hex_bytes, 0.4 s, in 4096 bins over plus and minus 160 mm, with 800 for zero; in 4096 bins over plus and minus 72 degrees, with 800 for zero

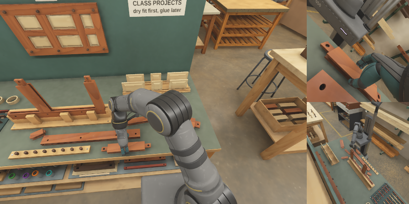R -125 629 280, 0 100 0, 8 0 -100, 32, tips 13 16 104, 20 61 105, 6 61 105. Base. Head -5 48. Camera 1494, 0 74 67, 100 0 0

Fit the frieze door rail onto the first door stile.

76779E6758697B5871C85800800800800800800800800800800800800800800
